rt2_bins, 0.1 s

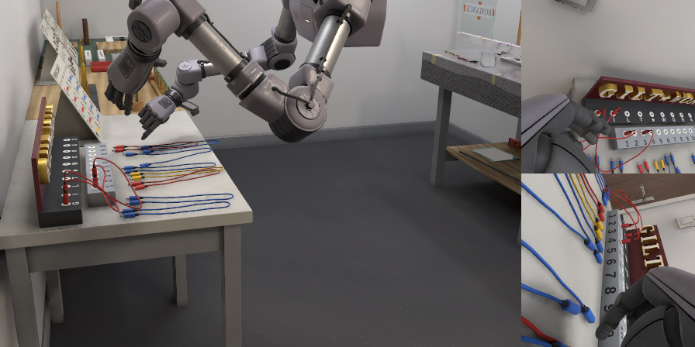R 488 -431 52, 67 -6 -74, 28 95 17, 10, tips 15 29 124, 22 64 126, 5 43 74, -11 40 66, -27 38 60. L 497 250 368, -33 -83 -46, -84 3 55, 96, tips 15 12 123, 26 -105 124, 5 -106 125, -16 -106 122, -40 -102 103. Base. Camera 500 1646 648, -17 -93 -34, -98 18 0

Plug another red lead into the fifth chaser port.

0 140 130 127 132 124 133 228 128 128 128 128 128 128 128 128 128 128 128 128 128 128 128 128 128 128 128 128 128 0 128 128 128 128 128 128 128 128 128 128 128 128 128 128 128 128 128 128
